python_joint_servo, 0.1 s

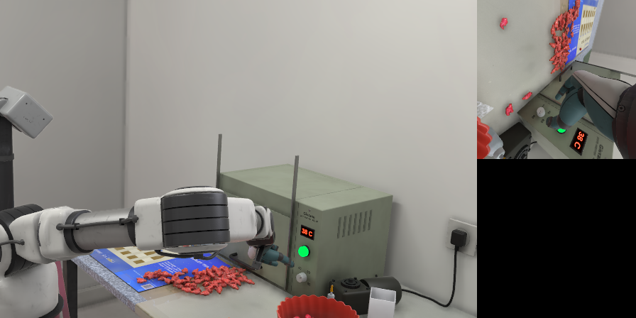R joints 53 72 77 115 89 -19 110, 903 -7 126, 84 11 -53, -31 90 -31, 28, tips 15 17 124, 15 76 125, 7 43 74, -10 40 66. Camera 287 -1230 693, 36 91 -21, 93 -35 6
arm.servo_j([0.933, 1.253, 1.338, 2.003, 1.558, -0.330, 1.919])
arm.gripper.move(0.028)
arm.move_thumb(0.015, 0.017, 0.124)
arm.move_index(0.015, 0.076, 0.125)
arm.move_middle(0.007, 0.043, 0.074)
arm.move_ring(-0.010, 0.040, 0.066)

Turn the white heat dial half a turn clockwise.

arm.servo_j([0.942, 1.246, 1.347, 2.014, 1.564, -0.334, 1.919])
arm.gripper.move(0.029)
arm.move_thumb(0.015, 0.016, 0.124)
